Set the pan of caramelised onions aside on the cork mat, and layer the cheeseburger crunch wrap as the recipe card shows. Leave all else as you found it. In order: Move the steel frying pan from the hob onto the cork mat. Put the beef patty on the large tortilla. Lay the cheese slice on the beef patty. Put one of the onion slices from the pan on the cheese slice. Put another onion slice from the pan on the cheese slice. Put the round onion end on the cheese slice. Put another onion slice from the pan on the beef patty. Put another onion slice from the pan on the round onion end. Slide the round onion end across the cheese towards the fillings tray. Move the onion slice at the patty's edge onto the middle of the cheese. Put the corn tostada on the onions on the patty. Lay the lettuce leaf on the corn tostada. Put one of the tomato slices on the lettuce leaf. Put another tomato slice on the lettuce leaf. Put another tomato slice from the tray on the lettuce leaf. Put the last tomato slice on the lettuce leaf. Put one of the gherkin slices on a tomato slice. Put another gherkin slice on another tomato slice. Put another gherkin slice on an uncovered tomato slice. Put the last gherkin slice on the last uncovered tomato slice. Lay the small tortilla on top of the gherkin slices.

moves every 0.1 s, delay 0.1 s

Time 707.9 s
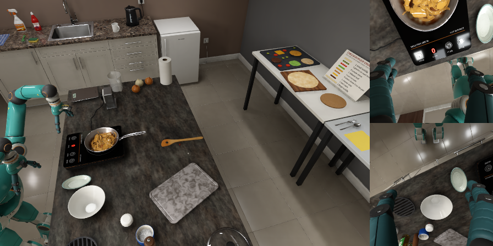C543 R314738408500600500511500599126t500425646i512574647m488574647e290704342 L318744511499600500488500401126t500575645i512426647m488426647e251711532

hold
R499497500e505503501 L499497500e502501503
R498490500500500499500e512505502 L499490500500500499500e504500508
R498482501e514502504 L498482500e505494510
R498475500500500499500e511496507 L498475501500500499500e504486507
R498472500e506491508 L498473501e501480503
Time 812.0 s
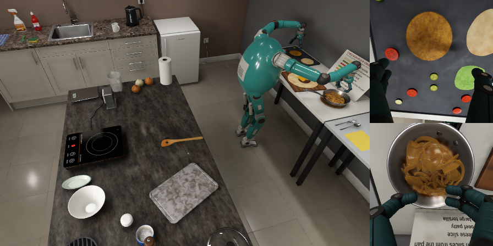C543 R833792662499600500464500593046t500468630i512531631m488531631e765747637 L805792868499600500536501407126t500584640i512418641m488417642e731734870

R498503505500490500500t500510500i500488500m500488500
R498505507500485500500t500513500i500488500m500488500
R497507508500480500500t500511500i500489500m500489500
R496508510500476500500t500507500i500495500m500495500
R496509511500474500500t500496499i500498499m500498499
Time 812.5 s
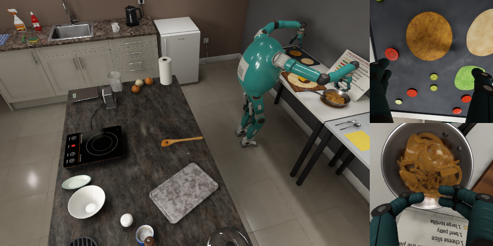C543 R832794666499600499436500577019t500481630i512518631m488517631e765748637 L805792868499600500536501407126t500584640i512418641m488417642e731734870

R496509511500474500500t500502496i500493497m500494497
R496509511500474500500t500502500i500499500m500499500
R496508510500477500500t500505498i500496499m500496499
R497507509500480500500t500501501i500502501m500502501
R498505507500485500500t500500501
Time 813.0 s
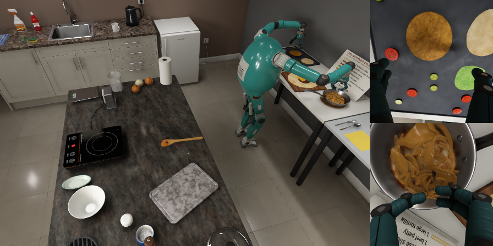C543 R830799672499600499409500541014t500483628i512514630m488514629e765750637 L805792868499600500536501407126t500584640i512418641m488417642e731734870

R498503505500489500500i500502501m500502501
hold
hold
R500500500501500500500
hold
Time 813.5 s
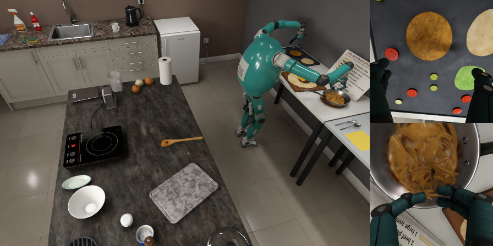C543 R829800673499600499405500531016t500483629i512516630m488516630e765751637 L805792868499600500536501407126t500584640i512418641m488417642e731734870

hold
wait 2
R503511501500504500500t500501500
R505521503500506500500
R503524503500504500500
R501520501
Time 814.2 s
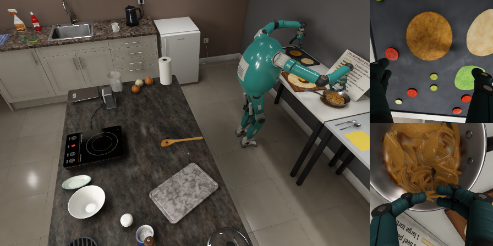C543 R830804673499600500407499536016t500483629i512516630m488516630e765753639 L805792868499600500536501407126t500584640i512418641m488417642e731734870

R500516500
R500512500
R500507500
hold
L500501500
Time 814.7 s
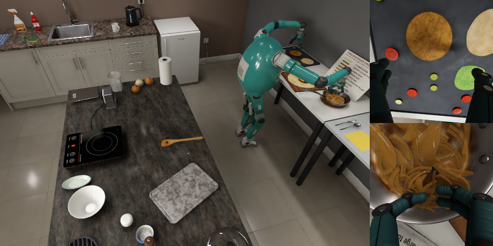C543 R831812674500600500407500537015t500484629i512515630m488516630e765756639 L805792868500600500536501407126t500584640i512418641m488417642e731734870

hold
Rm500499500
Rt500501500i500499501m500498500
R500503500t500504500i500496501m500495500
hold
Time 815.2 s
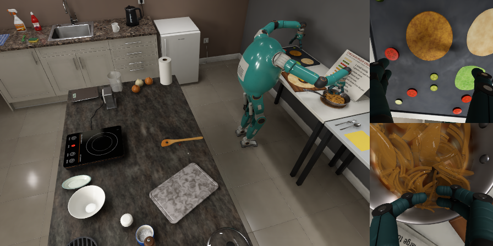C543 R831812674500600500407500537014t500484629i512515630m488515630e765757639 L805792868499600500536501407126t500584640i512418641m488417642e731734870

R500504499t500504501i500496501m500495501
R500504499t500503501i500496501m500495500
Rt500503501i500496501m500495500
R499505500t500503501i500496501m500495500
Rt500503501i500496501m500496500
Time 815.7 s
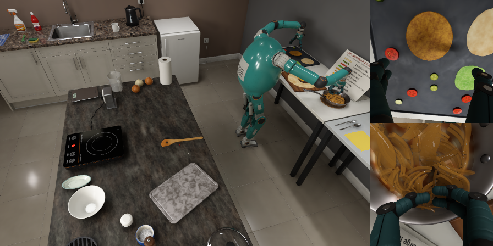C543 R831812674499600500407500537000t500490629i512508630m488508631e765757639 L805792868499600500536501407126t500584640i512418641m488417642e731734870

R500504499t500499500i500501501m500499500
Rt500501498i500501500m500498498
hold
Rt500502499i500500501m500497498
Ri500500501
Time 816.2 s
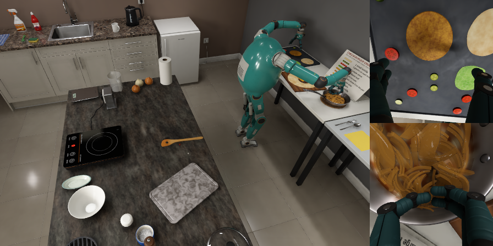C543 R831812674499600500407499537000t500491629i512507629m488507631e765757640 L805792868499600500536501407126t500584640i512418641m488417642e731734870

hold
hold
R500501499
R500498499
R500497499t500501500
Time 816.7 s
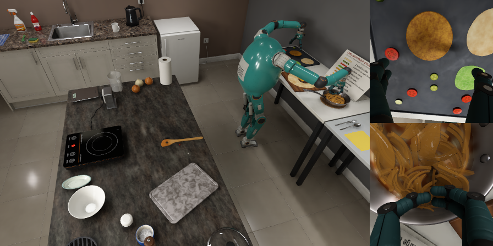C543 R831812674499600500407499537000t500491629i512507630m488507631e765757640 L805792868499600500536501407126t500584640i512418641m488417642e731734870

R500497499
R500497500
Rm500498499
R500498500
hold
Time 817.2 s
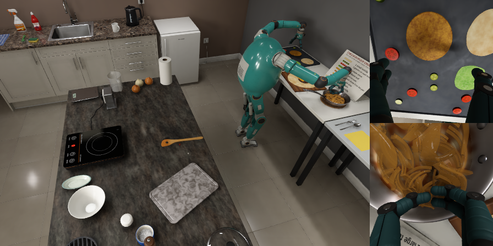C543 R831811674500600500407500537000t500491630i512507630m488506631e765756639 L805792868500600500536501407126t500584640i512418641m488417642e731734870

R500498500
hold
R500498500
R500498500
R500497500
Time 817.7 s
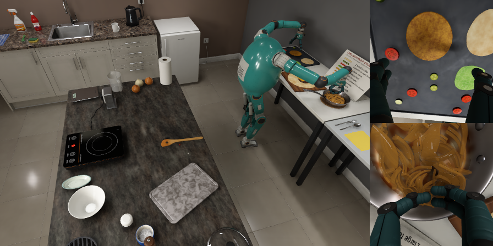C543 R831810674500600500407500537000t500491630i512507630m488506631e765755639 L805792868500600500536501407126t500584640i512418641m488417642e731734870

R500496500
R500492500
R499488500
R499483497
R499478494
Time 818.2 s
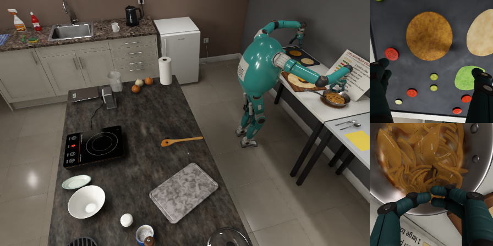C543 R831806674500600500407500537000t500491630i512507630m488506631e765754639 L805792868500600500536501407126t500584640i512418641m488417642e731734870

R499475493
R499476493
R499485495
hold
hold
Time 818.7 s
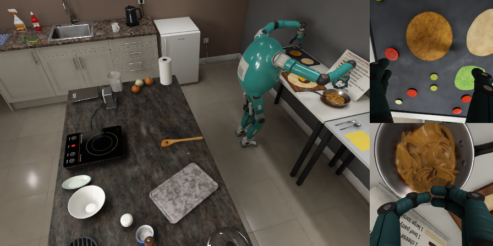C543 R830794670500600500407500537000t500491630i512507630m488506631e765749637 L805792868500600500536501407126t500584640i512418641m488417642e731734870

hold
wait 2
R493499514
R485498529
R477498542499500501500e504498505
R473498550e507493507
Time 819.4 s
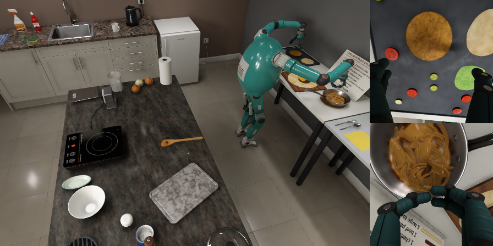C543 R826794679500600500407500537000t500491630i512507630m488506631e766749638 L805792868499600500536501407126t500584640i512418641m488417642e731734870

R471498553e509497511
R471500553e511496515
R471500553e513497519 L500499500
R471501553e514503525
R471503553e515499528
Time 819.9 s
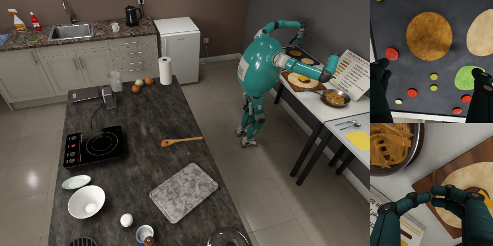C543 R811793705500600499407500537000t500491630i512507630m488506631e771747645 L805792868500600500536501407126t500584640i512418641m488417642e731734870

R472503552e515495531
R472505552e515502535
R473506550
R478505542
R484503531
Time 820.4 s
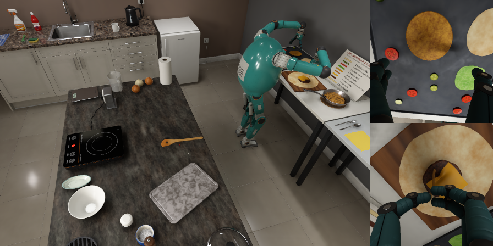C543 R794796737499600499407500537000t500491630i512507630m488506631e780749667 L805792868499600500536501407126t500584640i512418641m488417642e731734870

R491502516
R497501504
hold
hold
hold
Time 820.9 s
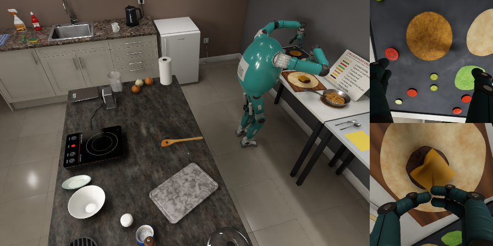C543 R791796743499600499407500537000t500491630i512507630m488506631e781749670 L805792868500600500536501407126t500584640i512418641m488417642e731734870

hold
R493509500
R487518500
R487521500
R491520500
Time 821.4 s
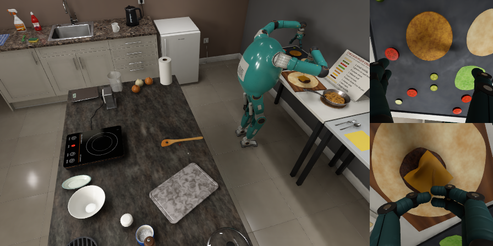C543 R788801743499600500407500537000t500491630i512507630m488506631e780752670 L805792868499600500536501407126t500584640i512418641m488417642e731734870

R495520500
R498517500
R499510500
hold
hold
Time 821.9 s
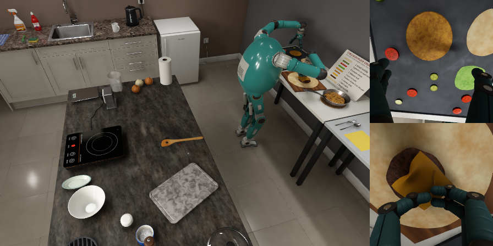C543 R785810743499600500407500537000t500491629i512507630m488506630e779757669 L805792868499600500536501407126t500584640i512418641m488417642e731734870

hold
Rt500496500i500504500m500504500
Rt500490501i500510501m500511501
Rt500486501i500514501m500516501
Rt500489500i500512500
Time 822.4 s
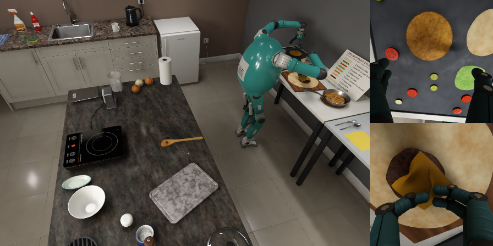C543 R785809743499600500407500537014t500483630i512515631m488514631e779757669 L805792868499600500536501407126t500584640i512418641m488417642e731734870

Rm500508500
hold
Ri500501500
hold
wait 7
R500498500
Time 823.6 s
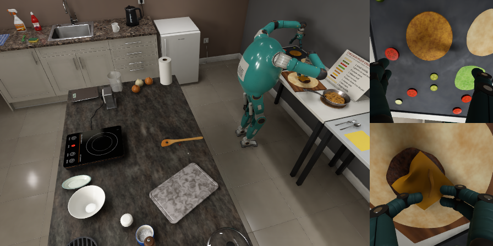C543 R785809743499600500407500537028t500477629i512522631m488522631e779757669 L805792868499600500536501407126t500584640i512418641m488417642e731734870

R500486500
R501473499
R506468491
R512470479e500473482
R520480465e495471469
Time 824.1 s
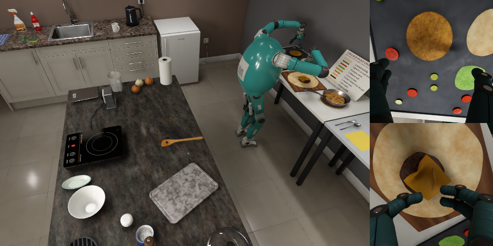C543 R787798740500600500407500537028t500477629i512522631m488522631e780752668 L805792868500600500536501407126t500584640i512418641m488417642e731734870

R526489455e489480461
R529495450
R529496450
R529496450
R529496450
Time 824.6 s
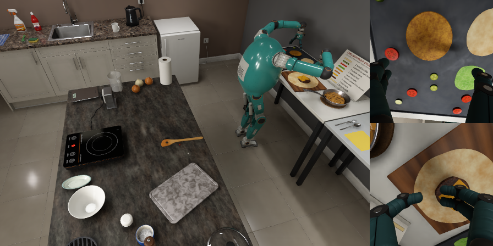C543 R802793715499600500407499537028t500477629i512522631m488522631e774742648 L805792868499600500536501407126t500584640i512418641m488417642e731734870

R529497450
R529498450
R529499450
R530499450
R529499450
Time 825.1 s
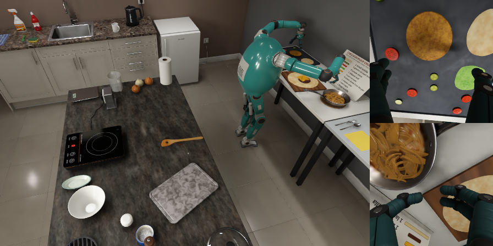C543 R820791684499600500407499537028t500477629i512522631m488522631e765739635 L805792868500600500536501407126t500584640i512418641m488417642e731734870

R528500452500500499500e495494494
R524500460
R517499471
R508500485
hold
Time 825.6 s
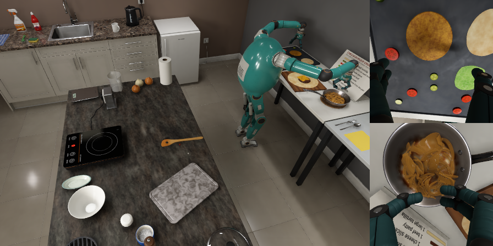C543 R830791665499600500407499537028t500477629i512522631m488522631e763737633 L805792868499600500536501407126t500584640i512418641m488417642e731734870

R500500500
hold
R500501500500502500500t500505500i500496500m500495500
R501503502500510500500i500495500
R501506504500521500500t500502500i500498500m500498500
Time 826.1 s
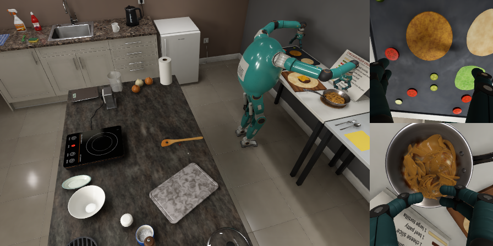C543 R831792665499600500410499543022t500480629i512519631m488519631e763737633 L805792868499600500536501407126t500584640i512418641m488417642e731734870

R500509505500532500500t500503498i500497498m500497498
R500512506500539500500t500501500i500498500m500499500
R500512507500542500500t500501499i500497499m500497499
R500512506500541501500t500505497i500494498m500493498
R501510504500533500500t500501500i500499500m500499500
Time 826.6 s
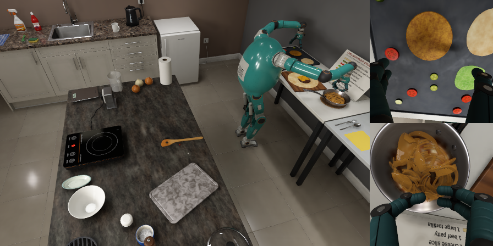C543 R831797668499600500453500588017t500482628i512516630m488516630e764740634 L805792868499600500536501407126t500584640i512418641m488417642e731734870

R501507504500524500500i500501501m500502501e501501502
R500503502500513500500
Rt500498501
Rt500499501
hold
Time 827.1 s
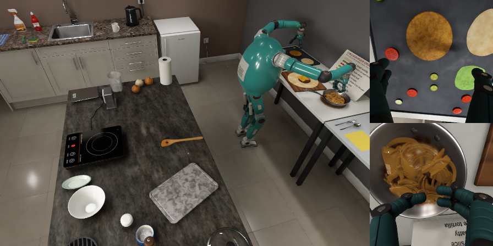C543 R831800669499600500481500598017t500482629i512516630m488516630e765741635 L805792868499600500536501407126t500584640i512418641m488417642e731734870

R500500500
hold
R501506501500498500500t500501500m500499500
R503517503500495500500
R503523503500495500500
R502523501500497500500
R501519500
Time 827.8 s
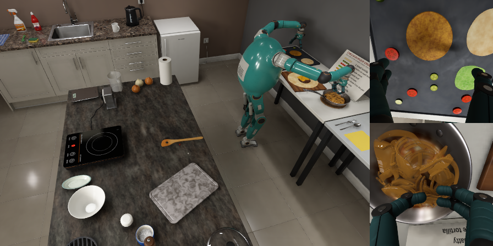C543 R832807670499600500475500597015t500483629i512516630m488516630e765746637 L805792868499600500536501407126t500584640i512418641m488417642e731734870

R500514500
R500510500
hold
Ri500500501
hold
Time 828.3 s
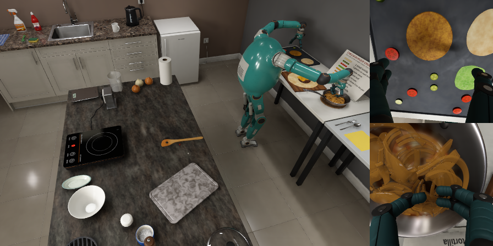C543 R832812670499600500475500597015t500483629i512516630m488515630e765748637 L805792868500600500536501407126t500584640i512418641m488417642e731734870

hold
hold
Ri500501502m500501501
Rt500502500i500499502m500498501
R500502500t500505500i500496501m500496501
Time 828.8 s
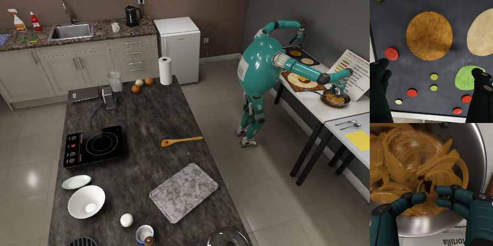C543 R832813670499600500475500597015t500483629i512515630m488515630e765748637 L805792868499600500536501407126t500584640i512418641m488417642e731734870

R500503500m500495500
R500504499t500504500i500495500m500495500
Rt500504500i500496501m500495500
R499504498t500499500i500496501
R499505499t500498500i500496501m500495500
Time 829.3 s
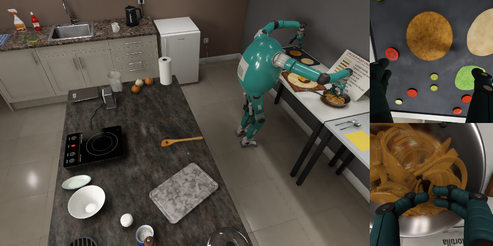C543 R832813670500600500475500597005t500488630i512509630m488511630e766748637 L805792868499600500536501407126t500584640i512418641m488417642e731734870

Ri500496500
Ri500498501m500496501
Rt500502500i500501501m500500501
Rt500503499i500501500m500499500
hold
